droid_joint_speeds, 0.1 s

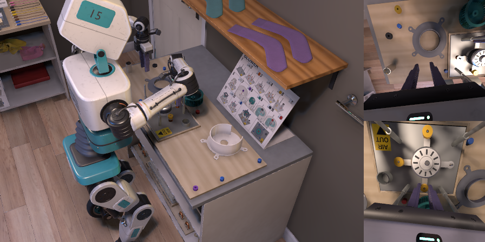R joints 100 -6 -111 73 -73 72 80, 448 83 860, 0 0 -100, 9 100 0, 24. L joints 122 71 -118 119 -80 88 -132, 380 330 946, 0 0 -100, 6 -100 0, 37. Torso joints 333. Base. Camera -227 -1247 2142, 34 64 -69, 89 -46 0

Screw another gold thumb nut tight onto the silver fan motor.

[0.10, -0.04, -0.14, 0.00, 0.16, -0.10, 2.01, 1.00, 0.00, 0.00, 0.00, 0.00, 0.00, 0.00, 0.00, 0.71, 0.000, 0.000, 0.000, 0.00]
